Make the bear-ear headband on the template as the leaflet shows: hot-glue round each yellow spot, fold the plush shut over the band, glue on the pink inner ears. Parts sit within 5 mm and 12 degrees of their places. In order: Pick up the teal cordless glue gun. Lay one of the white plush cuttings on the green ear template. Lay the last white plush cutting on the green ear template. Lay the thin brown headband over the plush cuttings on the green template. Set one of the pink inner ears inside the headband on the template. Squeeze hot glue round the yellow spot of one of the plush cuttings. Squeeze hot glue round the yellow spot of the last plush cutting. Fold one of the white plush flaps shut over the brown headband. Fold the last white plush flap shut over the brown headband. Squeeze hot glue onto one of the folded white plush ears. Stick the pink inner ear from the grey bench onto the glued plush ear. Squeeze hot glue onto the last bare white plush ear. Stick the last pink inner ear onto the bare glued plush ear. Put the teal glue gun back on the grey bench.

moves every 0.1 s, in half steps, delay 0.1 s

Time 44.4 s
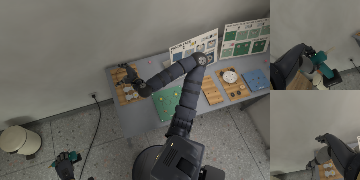C567 R470749380426565515511489599096t515488623i521606624m504606625r487607622l472604602e574718385 L403785273474583550538556427035t515475624i521426625m504425625r488425621l473430609e453782160

R493530481472498505500e502510506
R489538472462496507500e502512506
R486546465450496509500e505518507
R484552455439498509500e504522509
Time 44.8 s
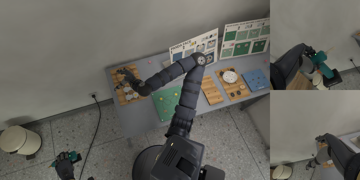C567 R468757374422563496509518598096t515488623i521606624m504606625r487607622l472604602e574721386 L403785273474583550538556427035t515475624i521426625m504425625r488425621l473430609e453782160

R485550446429500511500e502530510
R483544438419504513500e503534512 Lt503459481l500500501
R483536431409508515500e507540512
R482524428400514514500e504540511
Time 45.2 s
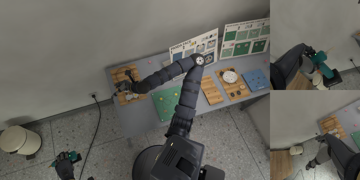C567 R464766359416543467507570571096t515488623i521606624m504606625r487607622l472604602e575728388 L403785273474583550538556427035t516475624i521426625m504425625r488425621l473430609e453782160

R478508429391520514500e503544512
R476492436384526512500e504548511
R475478450375532512500e506552509
R471466471369536507500e508556510
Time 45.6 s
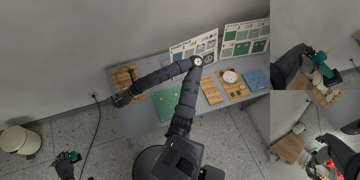C567 R458764346406502465505600493096t515488623i521606624m504606625r487607622l472604602e576737390 L403785273474583550538556427035t516475624i521425625m504425626r488425621l473430610e453782160

R468456496364542505500e510558509
R469456523361546502500e509560505
R470464553358550501500
R472480580357554497500
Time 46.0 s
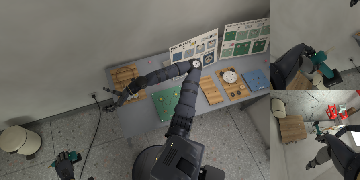C567 R451755352402485509485547413096t515488623i521606624m504606625r487607622l472604602e577748391 L403785273474583550538556427035t516475624i521425625m504425626r488425621l473430610e453782160

R479502603356556496500
R487528617358560495500
R500560627361562493500e512558493
R513586624367566496500
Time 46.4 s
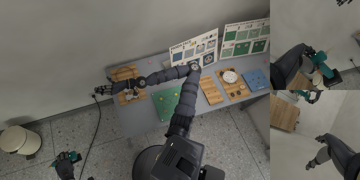C567 R448762378416523549446455429096t515488623i521606624m504606625r487607622l472604602e579759391 L403785273474583550538556427035t516475624i521425625m504425626r488425621l473430610e453782160

R527612614374568493500
R540628598384568491500e511548489
R553638578394568489500e511540489
R564638558407568488500e508536488
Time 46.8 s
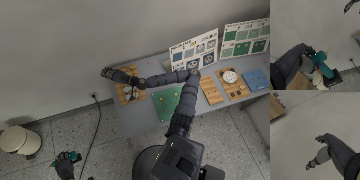C567 R457790399443571543428432517096t515488623i521606624m504606625r487607622l472604602e581770388 L403785273474583550538556427035t516475624i521425625m504425626r488425621l473430610e453782160

R570632541419566485500e508534488
R574620524430562483500e506528489
R574608511443556482500e505522491
R572592501454550482500e505520491
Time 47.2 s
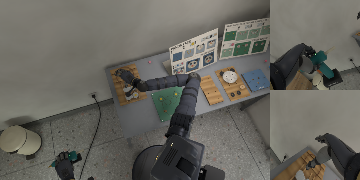C567 R473817404467592518445465576096t515488623i521606624m504606625r487607622l472604602e583777386 L403785273474583550538556427035t516475624i521425625m504425626r488425621l473430610e453782160

R565576495462544481500e506518493
R559562491469538482500e502514495
R552550490474532484500e500510496
R541538490481526486500
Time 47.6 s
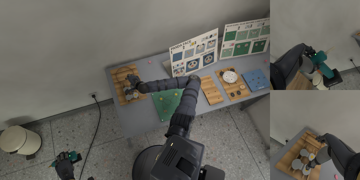C567 R486831401481598502468492594096t515488623i521606624m504606625r487607622l472604602e584780384 L403785273474583550538556427035t516475624i521425625m504425626r488425621l473430610e453782160

R531526492487518490500
R519516494491510493500
R510506498
R504500500499502498500
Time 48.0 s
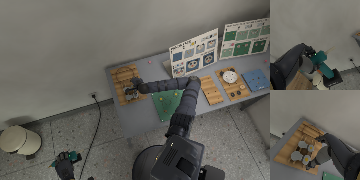C567 R491836400486599496476500597096t515488623i521606624m504606625r487607622l472604602e585782383 L403785273474583550538556427035t516475624i521425625m504425626r488425621l473430610e453782160

hold
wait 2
R500500500i499500500m500493500r500499500
Ri497500500m500467494r500480501l501492504
Ri495500500m501444473r501448487l503463506
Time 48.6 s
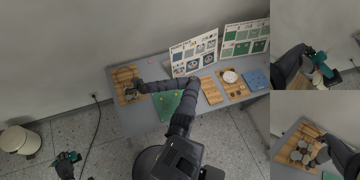C567 R491836400487599497477500597096t515488623i521606624m504602625r487606622l472604602e584782383 L403785273474583550538556427035t516475624i521425625m504425626r488425621l473430610e453782160

Ri495500500m502449457r502437457l507439486
Rm502472461r502458447l506446460
Rm501492478r502486461l505473456 Lm501511497r500505499l501501499
Rm501497492r501499487l501496474
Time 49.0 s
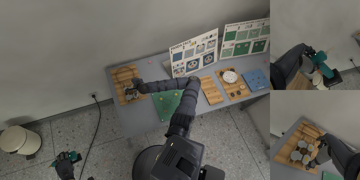C567 R491836400487599497477500597072t515488623i515605624m506544582r489540576l479539579e584782383 L403785273474583550538556427035t516475624i521425625m504425626r488425621l473430610e453782160

Rm500500494r500500498l500500491
Rm500500496r500500498
Rt500502501i500494502r500500496l500500496
R499512509500498500500t500511501i500484500r500500497
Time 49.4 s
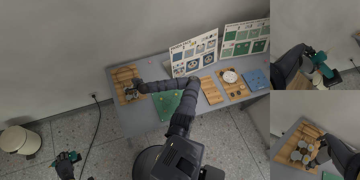C567 R491836400487599497477500597072t515488623i515605624m506544575r490540568l479538563e584782383 L403785273474583550538556427035t516475624i521426625m505425625r488425621l473430609e453782160

R496530521500494500500t500512501i500484498
R495546535501490502500t500513501i500489495
R495554545501488502500i500494492
R499552539501488502500i500495493
